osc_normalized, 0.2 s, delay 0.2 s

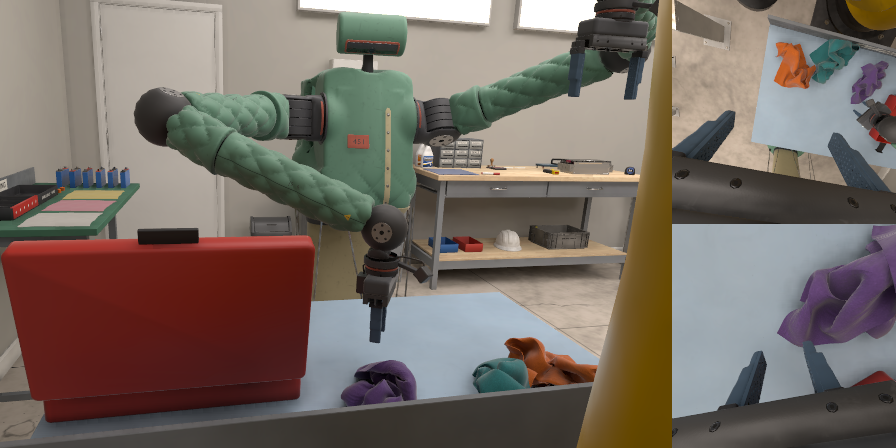R 752 -150 81, 0 0 -100, 89 -46 0, 44. L 805 236 552, 0 0 -100, 0 -100 0, 110. Base. Camera 1623 -450 504, -95 23 -22, 22 97 4

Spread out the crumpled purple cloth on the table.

[0.014, -0.003, -0.129, 0.002, 0.016, -0.013, 0.19, 0.000, 0.000, 0.000, 0.000, 0.000, 0.000, -1.00, 0.000, 0.000, 0.000]
